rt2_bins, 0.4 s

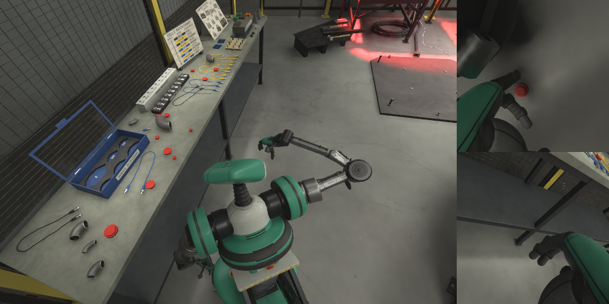R 465 -261 821, 0 0 -100, 96 29 0, 77, tips 15 1 125, 23 93 125, 6 92 125, -10 40 66, -22 39 59. L 252 337 96, 49 59 -64, 42 49 77, 70, tips 15 -20 125, 26 -141 100, 4 -67 125, -16 -135 105, -21 -39 60. Base. Camera -233 141 1797, 62 -16 -76, -35 -93 -9

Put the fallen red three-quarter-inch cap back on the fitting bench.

0 128 128 128 128 128 128 51 128 128 128 128 128 128 128 128 128 128 128 128 128 128 128 132 132 129 134 124 128 69 128 128 128 128 128 128 128 128 128 128 126 127 128 128 128 128 128 128
